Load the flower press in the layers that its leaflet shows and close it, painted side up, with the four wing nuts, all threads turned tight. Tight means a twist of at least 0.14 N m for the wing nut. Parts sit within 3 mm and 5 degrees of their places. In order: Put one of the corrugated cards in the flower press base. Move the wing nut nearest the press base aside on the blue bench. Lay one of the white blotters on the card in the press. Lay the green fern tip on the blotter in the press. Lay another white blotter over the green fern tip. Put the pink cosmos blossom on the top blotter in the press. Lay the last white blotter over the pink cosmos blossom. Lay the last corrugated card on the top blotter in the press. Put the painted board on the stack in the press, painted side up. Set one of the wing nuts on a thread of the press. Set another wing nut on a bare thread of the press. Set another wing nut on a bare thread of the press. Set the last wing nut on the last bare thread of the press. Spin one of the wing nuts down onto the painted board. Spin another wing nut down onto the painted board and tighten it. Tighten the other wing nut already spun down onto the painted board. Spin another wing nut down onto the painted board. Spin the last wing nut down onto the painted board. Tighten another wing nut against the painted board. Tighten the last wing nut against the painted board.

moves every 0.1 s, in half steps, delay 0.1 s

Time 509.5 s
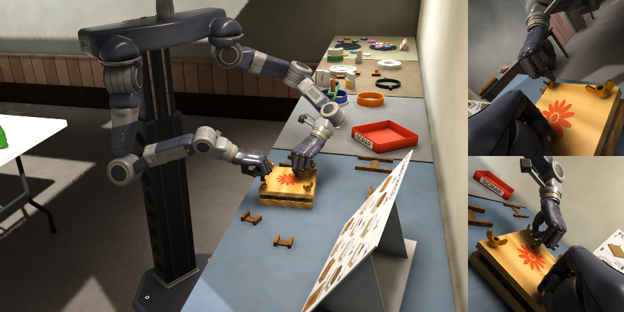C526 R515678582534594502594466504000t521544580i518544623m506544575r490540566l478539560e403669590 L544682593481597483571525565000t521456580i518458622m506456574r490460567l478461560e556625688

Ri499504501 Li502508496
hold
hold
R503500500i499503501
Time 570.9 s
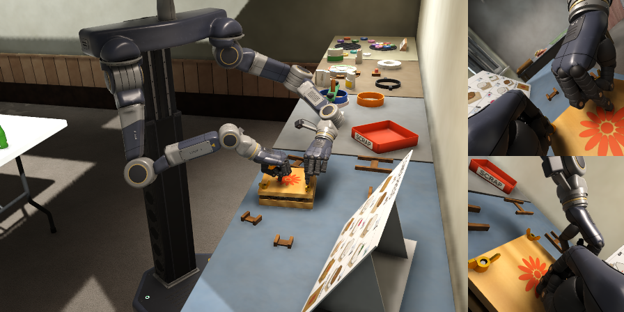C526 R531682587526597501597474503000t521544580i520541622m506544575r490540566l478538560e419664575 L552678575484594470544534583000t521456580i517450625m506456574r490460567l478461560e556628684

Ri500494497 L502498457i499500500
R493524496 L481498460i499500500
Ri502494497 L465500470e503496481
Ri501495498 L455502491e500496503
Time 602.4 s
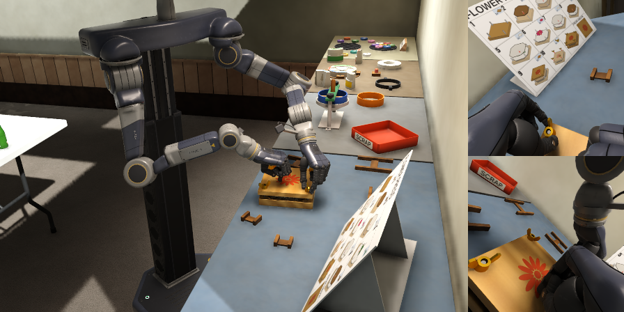C526 R531682587526596501596474504000t521544580i518542622m506544575r490540566l478538560e419664575 L550681570481597485448503585007t517469625i515436627m506457574r490460566l479461559e554632679

L500502500t498498499i500502499
Lt499488496i502512495m500500499r500500499l500500499
L500502500498504499500t500477492i504522490m501500497r500500497l500500497
L500502500498514499500t501471488i505528487
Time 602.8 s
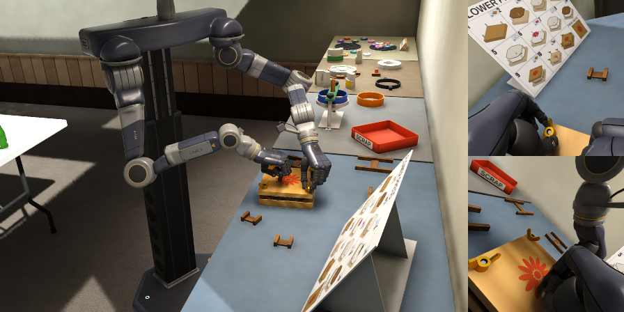C526 R531682587526596501596474504000t521544580i518542622m506544575r490540566l478538560e419664575 L551682570480597485450503587005t517468624i516440625m506456574r490460566l479460559e555632679

L500502500500526497500i505526488m500500497r500500497
L498502499501534498500m500500497r500500497l501499498
L500500497500538500500t499474489i505527488m500500497l501499498
L500500497500536500500m500500497r500500497l501499498e512478489
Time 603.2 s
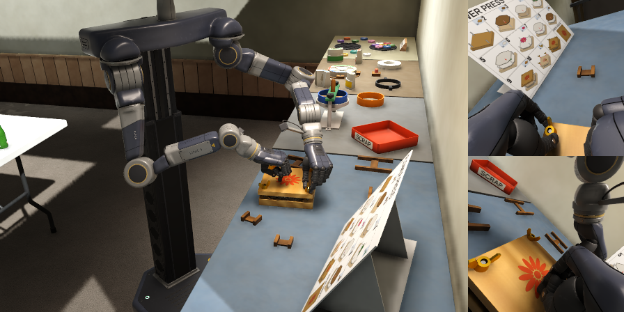C526 R531682587526596501596474504000t521544580i518542622m506544575r490540566l478538560e419664575 L551682570479597490468503595002t519466624i516441625m506456570r490460562l479460556e557628679

L498500499500532500500i505526488
L498500499500526500500t495474489i505527488m500500497r500499497l500500498
L497500497500518500500
L497500500500498500500
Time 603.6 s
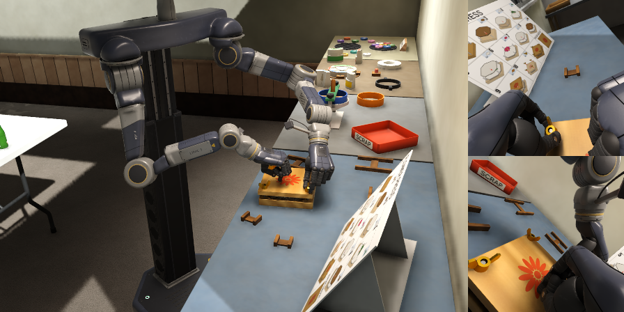C526 R531682587526596501596474504000t521544580i518542622m506544575r490540566l478538560e419664575 L551682570478597493488504599002t524466624i516441625m507456567r490459559l479459553e558625677

Lt490474489m500500497r500499498l500499498
hold
Li505528487
Lt490474489m500499498r499499499
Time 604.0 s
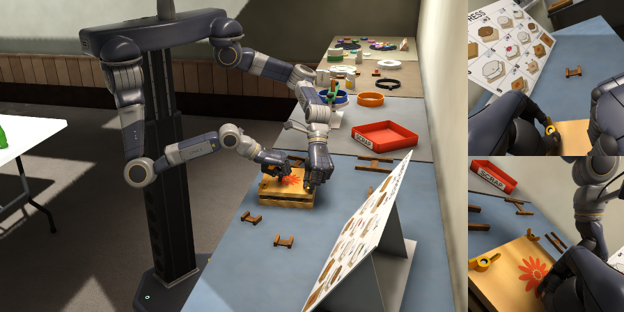C526 R531682587526596501596474504000t521544580i518542622m506544575r490540566l478538560e419664575 L551682570478597492484504599002t523466624i516441625m507456564r490458557l478458551e558626678

hold
L498500499502512501500
L498500499502520501500
L498500499502524501500t488474489r500499500
L498500499500498500500
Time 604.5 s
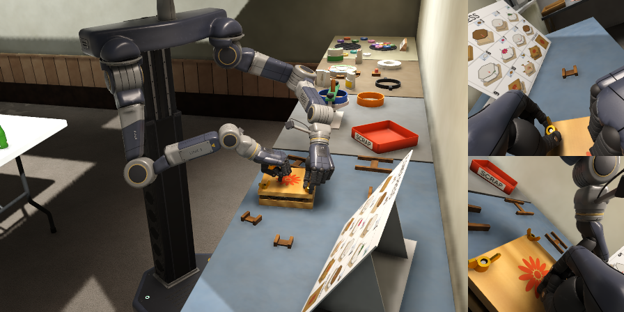C526 R531682587526596501596474504000t521544580i518542622m506544575r490540566l478538560e419664575 L551682570478597494492504600002t525465624i516441625m507455562r490458556l478458551e558626677

Lt485474489i506529486
hold
L498500499
Lt485474488
Lt490477491i505525489
L499500502502492501500t494491497i502511496
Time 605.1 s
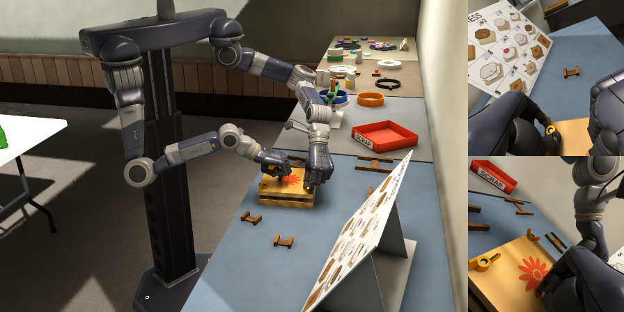C526 R531682587526596501596474504000t521544580i518542622m506544575r490540566l478538560e419664575 L551682570479597493488505599002t524466624i516441625m507455562r490457556l478458551e558626677

L499500502502476501500t500501500i500499500
L499500502502468501500t500502500i500498500
L496500502502466501500t501503500i500497500
L496500502500466500500t500503500i499496500e496510502
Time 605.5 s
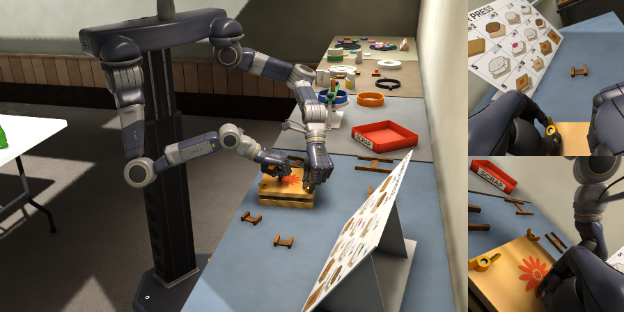C526 R531682587526596501596474504000t521544580i518542622m506544575r490540566l478538560e419664575 L551682570480597490473504596005t524468624i516440625m507455562r490457556l478458551e558626679

L496500502500466500500t497510500i499489500m500501504r500502503l500501501
L497496500500472500500t494517500i499479499r500503504l501502505
L496492499500482500500t492516500i500480499m500501508r500502507l500501504
L496480499501492498500i500491500m500501507l500501503
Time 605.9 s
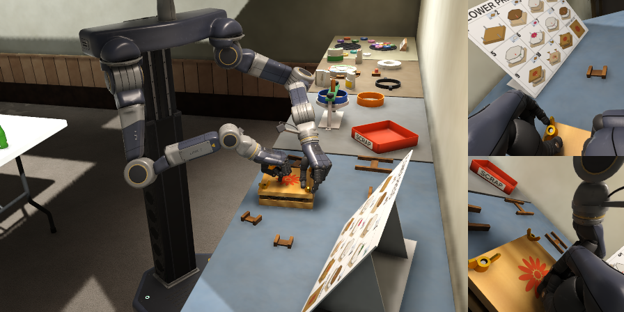C526 R531682587526596501596474504000t521544580i518542622m506544575r490540566l478538560e419665575 L551681571483597485450504587019t522477624i515429625m507456565r490459559l478459553e556629679

R492522501 L498468499t496503500i500500501m500500506r500500504l500500502
R486506501 L498458499m499500504e513474498
R476482501 L499452502500502500500i500502500r500500502l501500502e513470500
R466456497 L510454516503510497500r500500502e514464514
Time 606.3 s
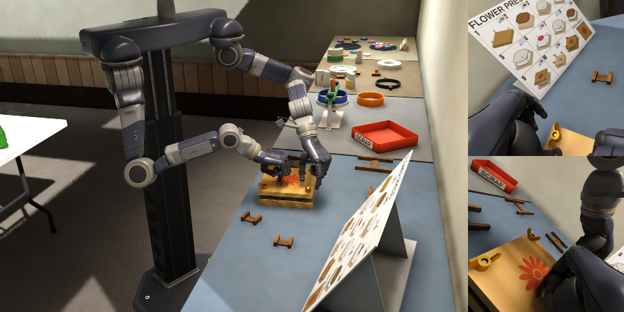C526 R530682587525597501597475504000t521544580i519540621m506544575r490540566l478538560e419665575 L551675570484598485447504585033t516486624i515420626m507456573r490460564l478460556e557627679

R456440494i498507504 L521460537505520491500m500500501l500500502e512458529
R441446489i498510505 L528470547506526487500e509458539
R431460486i498510504 L531478550506526487500e503464542
R426470482 L531482550504528485500l501500501e499468544
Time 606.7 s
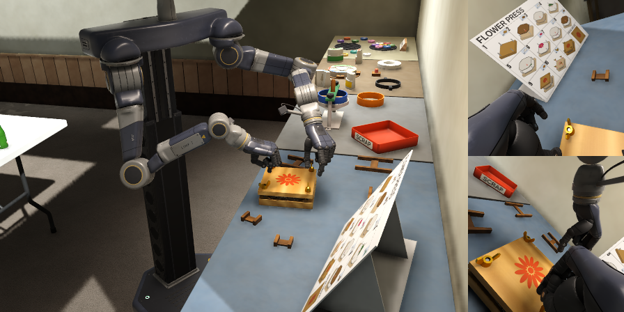C526 R521672585524597501597476504000t521544580i518543623m506544575r490540566l478538560e415665577 L556667577488599490459504591032t515486624i515421625m506457574r490460566l478460558e560619685

R427472480i500502501 L531482550504528485500e497470544
R439476482 L529484549504526485500l501501501
R455484488 L528486545503524487500
R474492494i499502501 L520488535502520491500
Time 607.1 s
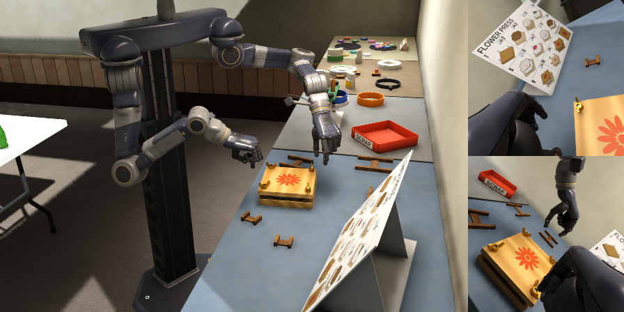C526 R506665582525597501597475504000t521544580i518546624m506544575r490540566l478538560e407668587 L563663588497600495478504597032t515486624i515421625m506457574r490460566l479461559e559612694

L515492523501514493500
L507496511
L500498506501502498500
hold
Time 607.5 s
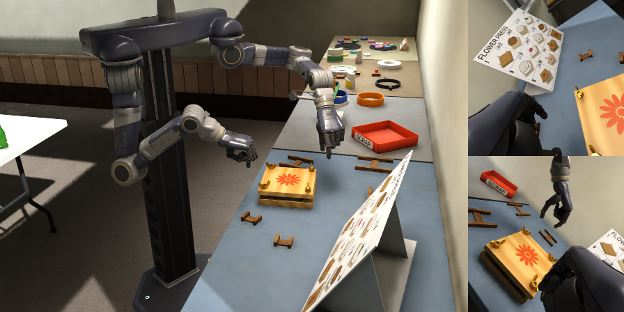C526 R503665581524597501597476504000t521544580i517548625m506544575r490540566l478538560e406669589 L568662593502600496489505599032t515486624i515421625m506457574r490460566l479461560e557612699

hold
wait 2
Rt500500501i500501501
Rt499500513i499513503m500500508r500499503
Rt497486535i500533504m499509529r500497519l501498510
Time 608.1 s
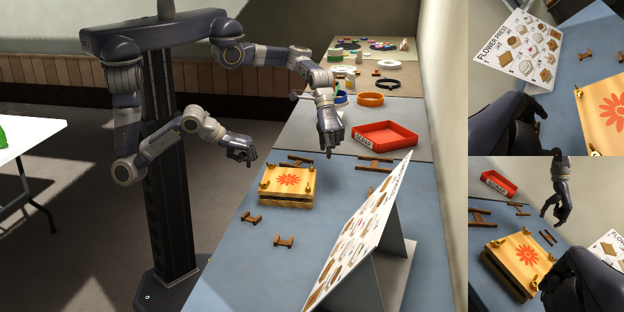C526 R503665581524597501597476504000t521544581i517549625m506544575r490540566l478538560e406669589 L568662594502600496489504599032t515486624i515421625m506457574r490460566l479461560e557611699

Rt495459542i501544502m498536546r498519546l499506534
Rt495447530i503544498m498560541r497552552l496536548
Rt497459511m499554522r498567535l492563533
Rt499478499i503518496m500528504l496557511
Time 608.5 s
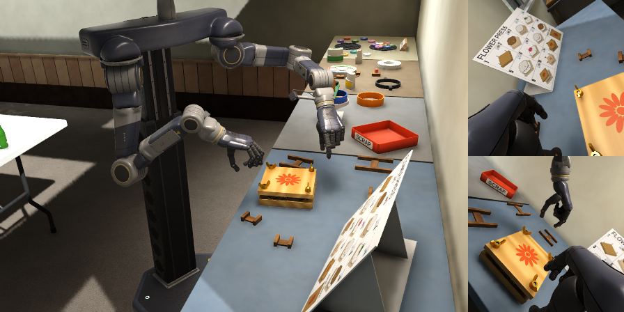C526 R503665581524597501597476504072t516502626i518593628m504586625r488569619l476555604e406669589 L567662594502600496489504599032t515486624i515421625m506457574r490460566l479461560e557611699

Rt500492498m500511499r500520499
Rm500504500r500508498l501511496
Rl500506497
hold
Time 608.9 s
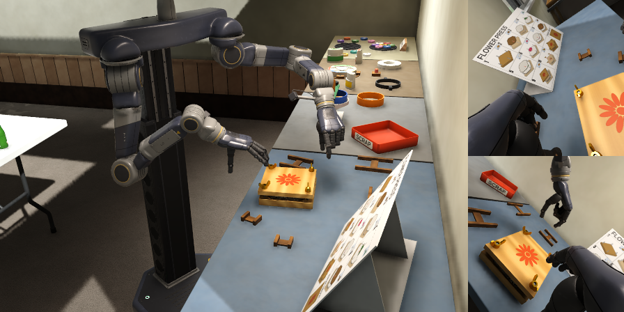C526 R503665581524597501597476504096t515489623i521605625m504606625r487605622l473601604e406669589 L567662594502600496489504599032t515486624i515421625m506457574r490460566l479461560e557611699

Rr500501500
hold
hold
hold
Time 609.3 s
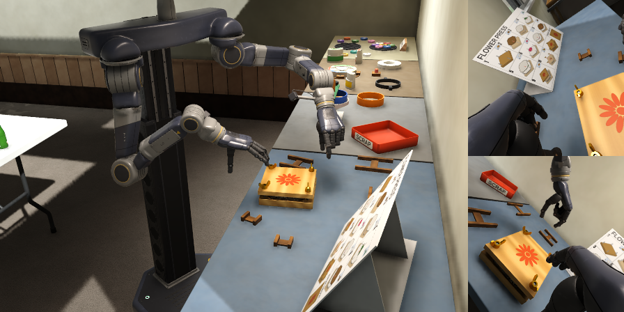C526 R503665581524597501597476504096t515488623i521605625m504607625r487607622l472604602e406669589 L567662594502600496489504599032t515486624i515421625m506457574r490460566l479461560e557611699

hold
hold
hold
hold
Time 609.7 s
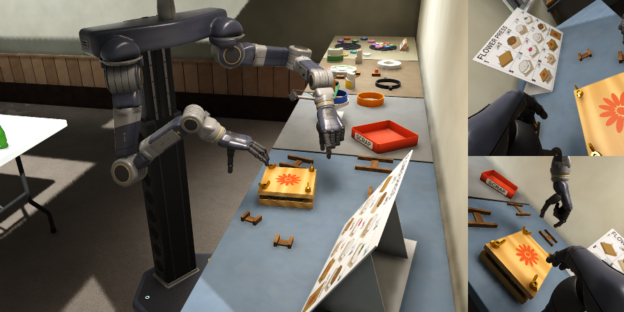C526 R503665581524597501597476504096t515488623i521605625m504607625r487607622l472604602e406669589 L567662594502600496489504599032t515486624i515421625m506457574r490460566l479461560e557611699

done
